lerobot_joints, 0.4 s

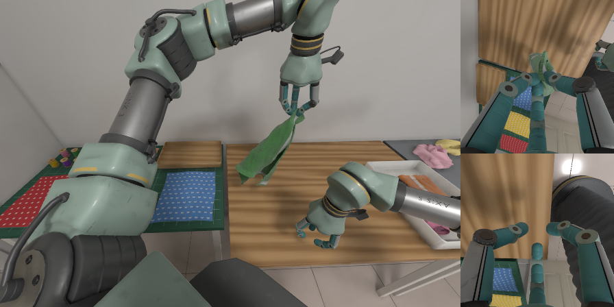R joints 90 15 -100 105 -120 91 55, 434 14 930, 1 7 -100, -99 -15 -2, 30, tips 0 -23 147, 20 12 147, -20 11 147. L joints 120 32 -93 86 -119 122 -85, 552 190 1234, 24 3 -97, -11 -99 -6, 2, tips 0 17 147, 5 -1 149, -5 -2 149. Torso joints 394. Base. Head 37 39. Camera 92 58 1440, 62 47 -63, 61 -80 0
{"right_j1.pos": 90.3, "right_j2.pos": 14.7, "right_j3.pos": -100.1, "right_j4.pos": 104.8, "right_j5.pos": -119.9, "right_j6.pos": 90.8, "right_j7.pos": 55.1, "right_grip.pos": 21, "right_thumb_x.pos": 0.0, "right_thumb_y.pos": -22.9, "right_thumb_z.pos": 146.8, "right_index_x.pos": 19.9, "right_index_y.pos": 11.6, "right_index_z.pos": 146.7, "right_middle_x.pos": -19.8, "right_middle_y.pos": 11.3, "right_middle_z.pos": 146.7, "left_j1.pos": 120.5, "left_j2.pos": 31.7, "left_j3.pos": -93.1, "left_j4.pos": 85.6, "left_j5.pos": -119.5, "left_j6.pos": 121.6, "left_j7.pos": -84.6, "left_grip.pos": 2, "left_thumb_x.pos": 0.0, "left_thumb_y.pos": 16.9, "left_thumb_z.pos": 146.6, "left_index_x.pos": 5.3, "left_index_y.pos": -0.5, "left_index_z.pos": 148.6, "left_middle_x.pos": -4.6, "left_middle_y.pos": -2.3, "left_middle_z.pos": 149.1, "t1.pos": 394.5, "forward.pos": 0.0, "left.pos": 0.0, "turn_left.pos": 0.0, "pan.pos": 37.3, "tilt.pos": 39.1}

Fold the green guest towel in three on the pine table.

{"right_j1.pos": 90.4, "right_j2.pos": 14.1, "right_j3.pos": -100.1, "right_j4.pos": 105.1, "right_j5.pos": -120.0, "right_j6.pos": 91.1, "right_j7.pos": 55.8, "right_grip.pos": 21, "right_thumb_x.pos": 0.0, "right_thumb_y.pos": -22.9, "right_thumb_z.pos": 146.8, "right_index_x.pos": 19.7, "right_index_y.pos": 11.7, "right_index_z.pos": 147.2, "right_middle_x.pos": -19.6, "right_middle_y.pos": 11.6, "right_middle_z.pos": 146.9, "left_j1.pos": 120.9, "left_j2.pos": 32.5, "left_j3.pos": -93.2, "left_j4.pos": 86.5, "left_j5.pos": -119.4, "left_j6.pos": 121.9, "left_j7.pos": -84.6, "left_grip.pos": 13, "left_thumb_x.pos": 0.0, "left_thumb_y.pos": -1.1, "left_thumb_z.pos": 137.6, "left_index_x.pos": -21.9, "left_index_y.pos": 12.8, "left_index_z.pos": 127.6, "left_middle_x.pos": 22.4, "left_middle_y.pos": 12.8, "left_middle_z.pos": 127.7, "t1.pos": 394.5, "forward.pos": 78.3, "left.pos": -79.6, "turn_left.pos": 0.0, "pan.pos": 37.2, "tilt.pos": 39.1}
